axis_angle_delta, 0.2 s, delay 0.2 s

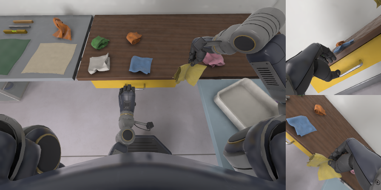R 438 -207 972, 0 0 -100, 98 20 0, 0, tips 17 37 124, 21 50 125, 5 46 125, -12 47 122, -28 49 109. L 383 56 796, 73 1 -68, -68 0 -73, 31, tips 15 -22 125, 21 -69 126, 4 -69 125, -12 -69 122, -28 -73 109. Base. Head 0 63. Camera 95 -2 1344, 45 0 -89, 0 -100 0

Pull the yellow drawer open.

right position: 0.0 0.0 0.0; gripper: 0.0; thumb: 0.4 3.7 -2.0; index: -0.3 -2.3 -1.2; middle: -0.1 -1.0 -0.6; ring: 0.0 0.0 0.0; little: 0.0 0.1 0.0
left position: 0.7 -0.8 -2.3; rotation: -0.08 -0.99 0.10 4.8; gripper: 2.5; thumb: 0.0 -0.3 0.0; index: 0.0 0.3 0.0; middle: -0.1 0.2 0.0; ring: 0.0 0.4 0.0; little: 0.0 0.6 0.0
base: 0.0 0.0 0.0
head: -0.1 0.0
